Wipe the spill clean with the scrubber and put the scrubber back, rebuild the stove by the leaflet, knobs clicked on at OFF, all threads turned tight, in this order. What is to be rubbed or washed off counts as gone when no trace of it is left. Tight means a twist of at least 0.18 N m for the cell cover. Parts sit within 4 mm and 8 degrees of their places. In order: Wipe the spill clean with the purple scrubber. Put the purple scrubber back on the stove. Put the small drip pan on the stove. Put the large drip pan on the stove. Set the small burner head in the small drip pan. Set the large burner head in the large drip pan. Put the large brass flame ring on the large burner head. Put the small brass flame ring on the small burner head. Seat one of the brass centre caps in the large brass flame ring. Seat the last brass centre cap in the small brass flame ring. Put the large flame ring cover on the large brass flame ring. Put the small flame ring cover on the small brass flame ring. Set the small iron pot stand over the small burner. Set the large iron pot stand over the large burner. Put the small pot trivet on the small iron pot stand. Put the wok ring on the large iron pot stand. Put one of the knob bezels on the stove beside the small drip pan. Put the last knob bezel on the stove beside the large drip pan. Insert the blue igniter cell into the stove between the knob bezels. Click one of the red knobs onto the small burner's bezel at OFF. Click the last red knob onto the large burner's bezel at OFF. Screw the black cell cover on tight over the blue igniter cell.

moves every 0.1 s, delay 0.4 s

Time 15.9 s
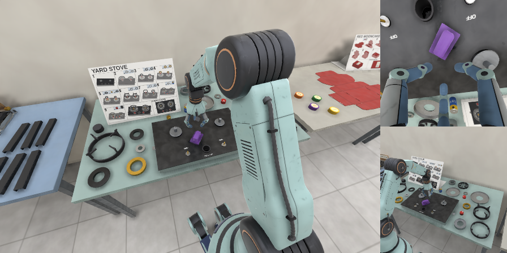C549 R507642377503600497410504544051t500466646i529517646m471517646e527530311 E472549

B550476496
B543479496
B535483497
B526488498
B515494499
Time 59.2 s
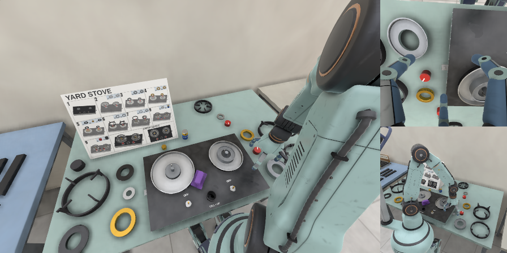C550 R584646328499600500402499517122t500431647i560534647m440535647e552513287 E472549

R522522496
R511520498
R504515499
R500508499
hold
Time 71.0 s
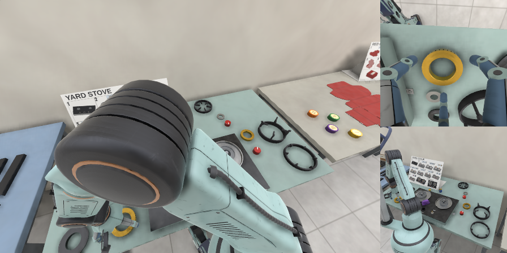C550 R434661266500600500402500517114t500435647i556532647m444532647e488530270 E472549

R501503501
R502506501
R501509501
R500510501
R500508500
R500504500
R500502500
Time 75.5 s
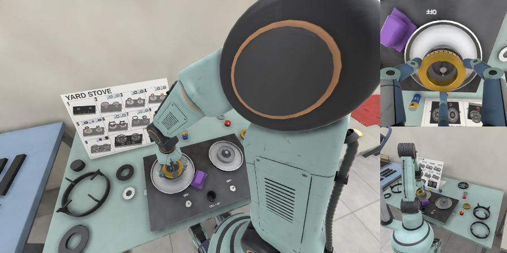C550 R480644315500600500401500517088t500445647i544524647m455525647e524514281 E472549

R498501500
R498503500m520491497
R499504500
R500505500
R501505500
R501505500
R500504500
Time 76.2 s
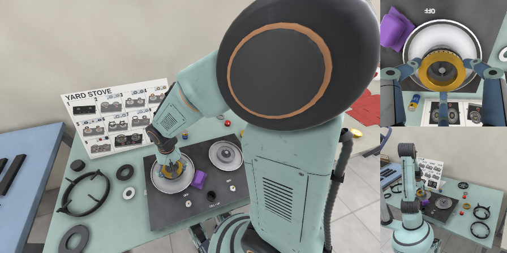C550 R479645315500600500402500517088t500445647i544524647m456525647e523515282 E472549

R500504500
R500505500
R500504500
hold
R500499500
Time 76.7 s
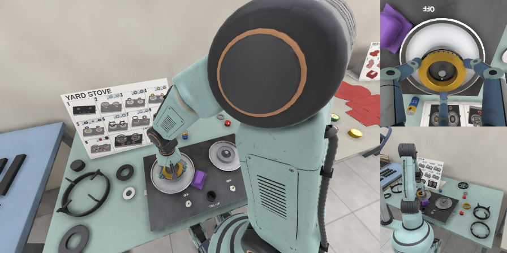C550 R479648315500600500402500517088t500445647i544524647m456525647e521516283 E472549

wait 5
R500500500t500506500i490495499m510495499
Rt500501500i500500501m500500501
R500500500t500498500i502501500m498501500
Rt500496500i503502500m497502500
Rt500494500i507505500m494504500
hold
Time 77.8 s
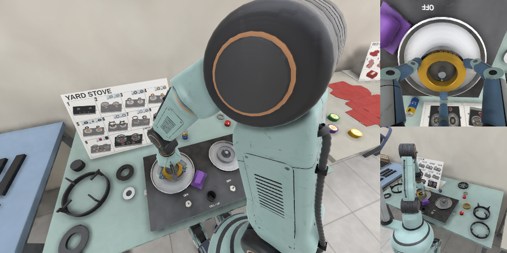C550 R479649316500600500402500517091t500444647i545525647m454526647e520516284 E472549

Rt500499500i504503500
Rt500502500
R500494500
R501482500
R507476508
R518478521
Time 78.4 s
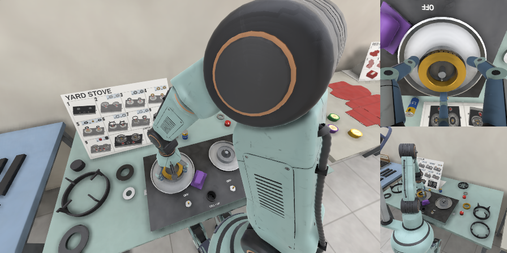C550 R479649316500600500402500517104t500438647i552529647m449530647e521516284 E472549

R527485531
R532495536
R535503537
R537506537
R538506536
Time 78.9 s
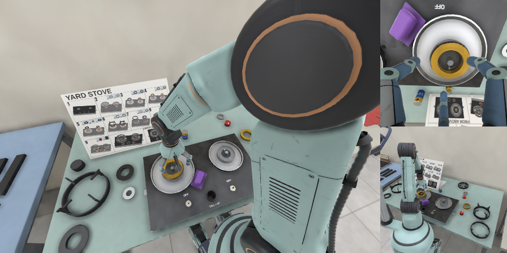C550 R484640322499600500401499517103t500440647i552529647m448530647e526513281 E472549

R539506533
R540506532
R542507530
R543507529
R543507527
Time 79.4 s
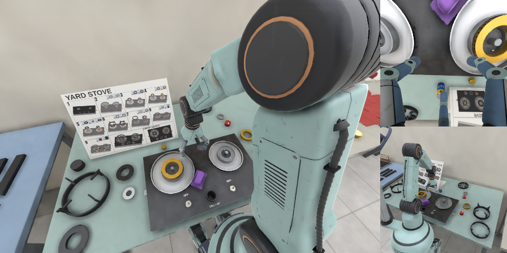C550 R504641342499600499401499517103t500440647i552529647m448530647e530515287 E472549

R544506525
R546506524
R546507522
R547507521
R548506519
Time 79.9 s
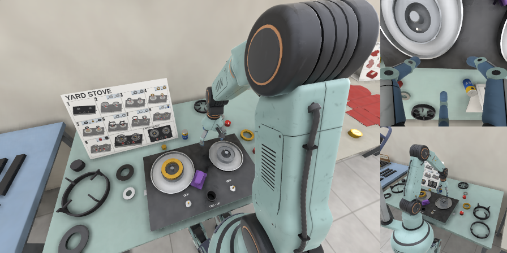C550 R527645358499600500401499517103t500440647i552529647m448530647e535519297 E472549

R548506516
R548506515
R548506513
R548508511
R546511509
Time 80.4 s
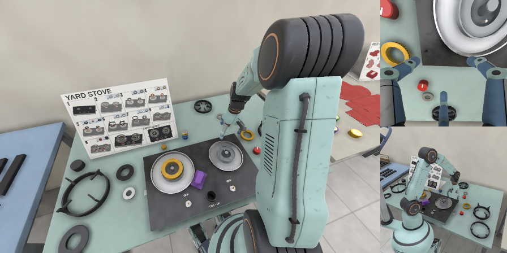C550 R553648370499600500401499517103t500440647i552529647m448530647e544524307 E472549

R540515507
R528520505
R515520503
R506517501
R501511500
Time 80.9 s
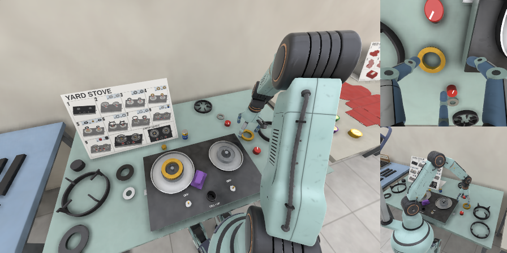C550 R579653376499600500401499517103t500440647i552529647m448530647e556531315 E472549

hold
hold
R500500500
hold
hold
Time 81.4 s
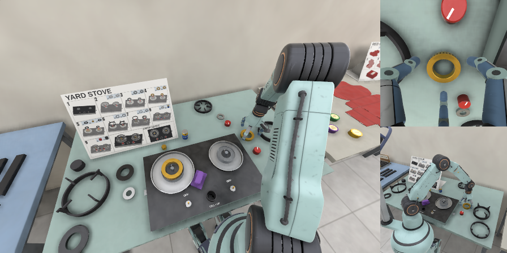C550 R585661377499600500402499517103t500440647i552529647m448530647e561537320 E472549

R500503500
R500506500
R500510500
R500512500
R500509500
R500505500
hold
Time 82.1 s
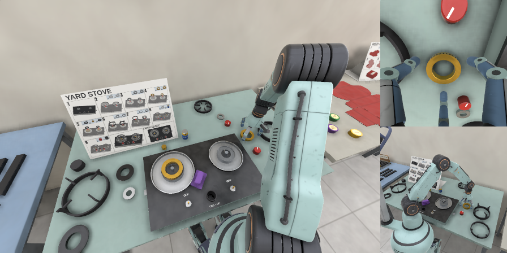C550 R585663377500600500402500517103t500440647i552529647m448530647e561538321 E472549

hold
hold
Rt500512500i490495500m509495500
hold
Rt500510500i490495500m509494500
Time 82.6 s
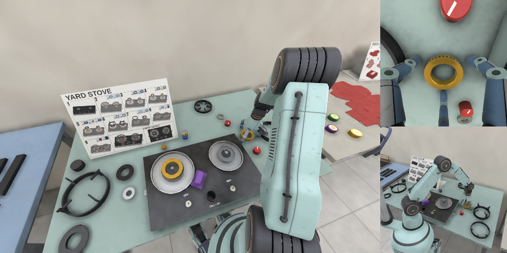C550 R585667377500600500401500517103t500440647i552529647m448530647e562540323 E472549

Rt500505500i490494500m510494500
Ri490494500m510494500
Rt500509500i496497500m509495500
Rt500503499i496498499m504498499
Rt500509498i488494497m512494497
Rt500515497i478488494m520488494
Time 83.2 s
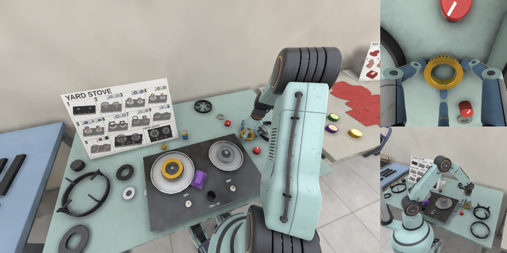C550 R585667377500600500402500517077t500453647i539523647m460523647e562540323 E472549

Rt500517496i477487493m522487493
R500493500i477488493
R499481499
R493470493
R485462485
R476462477
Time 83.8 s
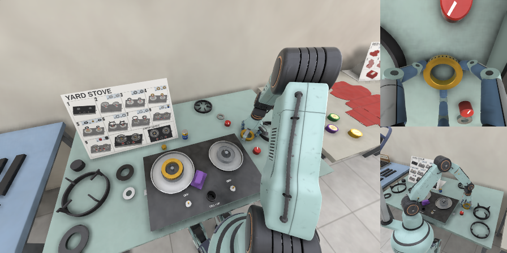C550 R585667377500600500401500517072t500455646i538521647m462521647e562540323 E472549

R470469470
R466477467
R464481465
R463484465
R462486464
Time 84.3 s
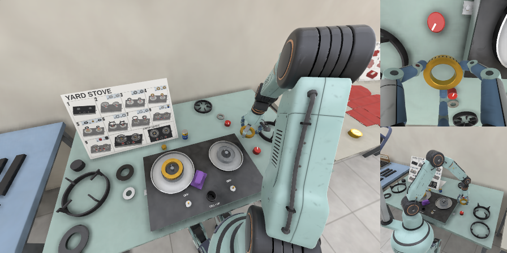C550 R577650370500600501401500517072t500455646i537521647m462521647e556528312 E472549

R463488464
R464491465
R468497469m523489494
R474506475
R483512484
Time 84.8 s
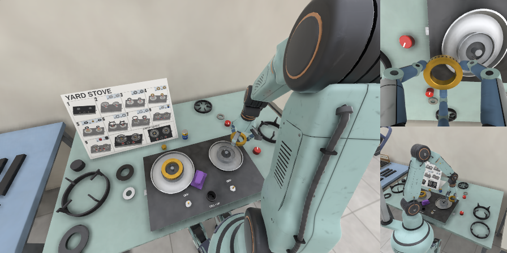C550 R557640350500600501401500517072t500455646i537522647m462521647e546515293 E472549

R493513493
R498509498
R500504500
hold
hold
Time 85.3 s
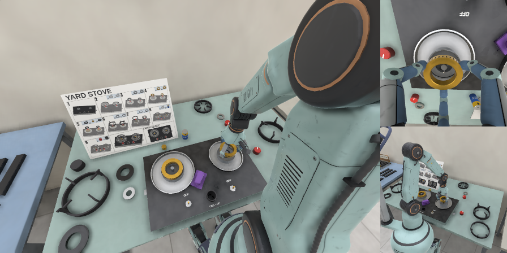C550 R544642337500600500401500517072t500455646i537522647m462522647e541511282 E472549

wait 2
R500501500
R500503500
R500505500
R500505500
R500505500
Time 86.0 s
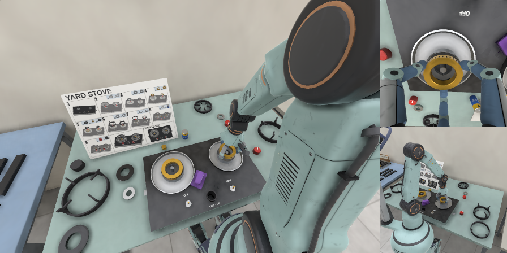C550 R544644337500600500402500517072t500455646i537522647m462522647e541512284 E472549

R500505500
R500505500
R500505500
R500505500
R500505500
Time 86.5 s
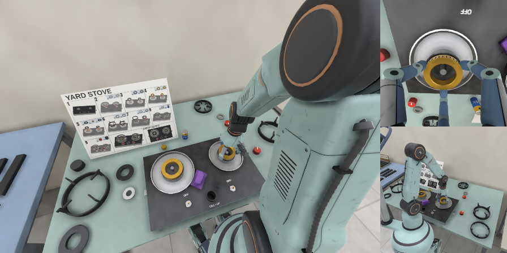C550 R544647337500600500402500517072t500455646i537522647m462522647e541513286 E472549

hold
R500499500
hold
R500500500
hold
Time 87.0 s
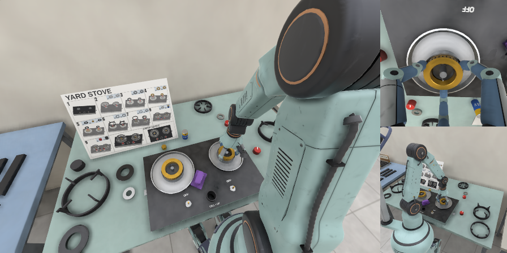C550 R544649337499600500401499517072t500455646i538521646m462522647e541514289 E472549

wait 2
Rt500509498i487494497m513493497
Rt500501500i499499500m501499500
Rt500498500i502501500m498501500
R500500500t500496500i503502500m497502500
Rt500494500i506504500m494504500
Rt500494500
Rt500497500m496502500
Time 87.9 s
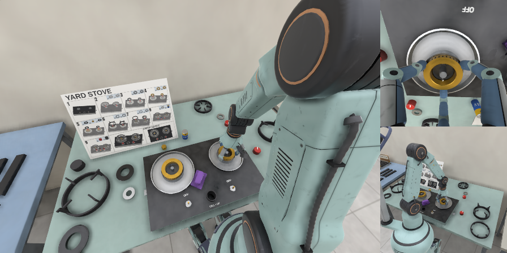C550 R544649337500600500402500517074t500454646i539522647m461522647e541514288 E472549

hold
R500496500t500501500
R500488500
R500485499
R500491499
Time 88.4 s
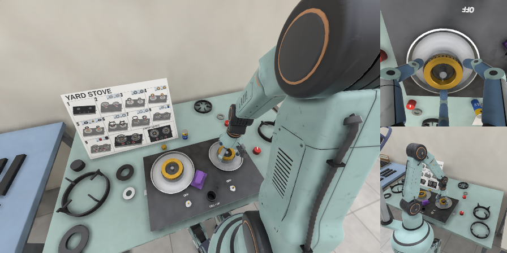C550 R544649337500600500402500517088t500448646i545526647m455526647e541514289 E472549

hold
hold
hold
R494491501t500511500i491495500m509495500
R485483504t500512500i490494500m510494500
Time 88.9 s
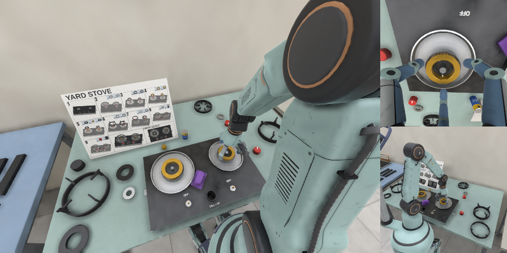C550 R544644337500600500402500517088t500448646i545526647m455526647e541512284 E472549

R471487507t500512500i490494500m510494500
R459496510t500512500i490494500m511494500
R453503512t500501500i498499500m502499500
R450507512t500505499i492496498m508496498
R450508511t500504500i496498500m505497500
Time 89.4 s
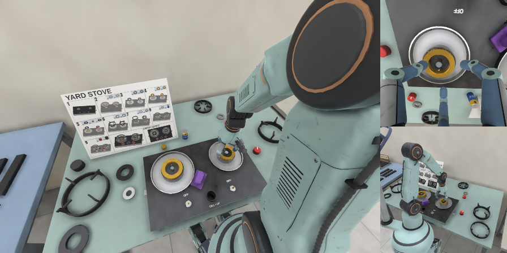C550 R539640338500600500402500517070t500458646i538522647m462522647e540511281 E472549

R450509511t500504500
R451509511t500501500i499499500m501499500
R451509511t500507498i490494497m510494497
R451509511t500500501i500499500m501500500
R451509511t500506499i493496498m508496498
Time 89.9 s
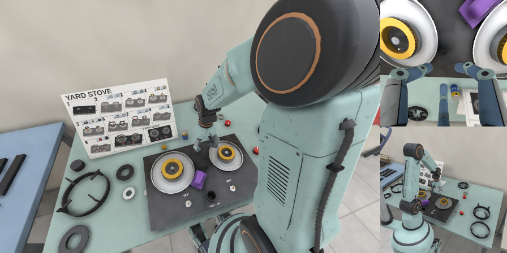C550 R513642343500600500402500517050t500467646i529517646m472516646e534514288 E472549

R451509512t500498501i503502501m496503501
R452510512m496502501
R453513511i504502502
R458516509i502501501
R468520507
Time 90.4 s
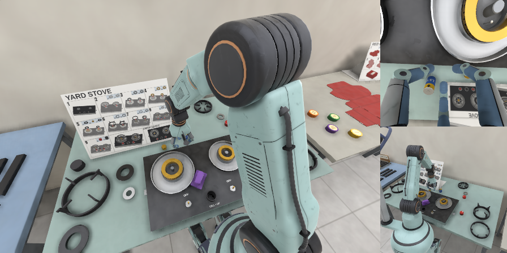C550 R486647349500600500401500517038t500472646i524513645m478513645e522522297 E472549

R480522505
R491518503
R498513501
R500507500
hold
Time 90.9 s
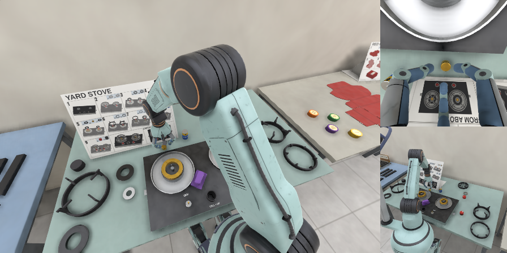C550 R464656354500600500401500517046t500470646i527515647m473515647e508534305 E472549

hold
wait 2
R501503500
R502508501
R501512501
R500513500
